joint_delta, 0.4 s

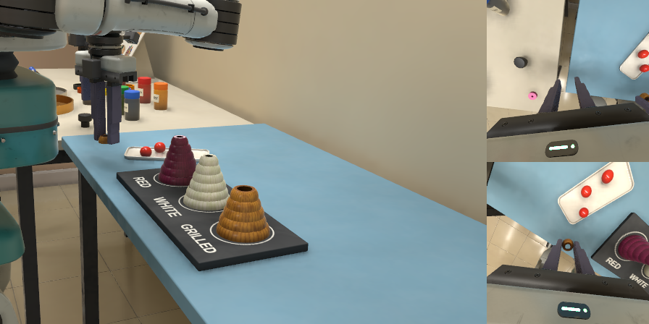R joints 84 -8 -90 96 84 -91 86, 300 119 60, 1 1 -100, 32 -95 0, 30. L joints 75 79 -72 120 89 -94 49, 365 363 93, 0 0 -100, 15 -99 0, 35. Torso joints 380. Camera -146 -954 361, 57 77 -29, 81 -58 5

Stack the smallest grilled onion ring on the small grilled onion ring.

R537654554652561456536499 L527398469485484494538500 T501
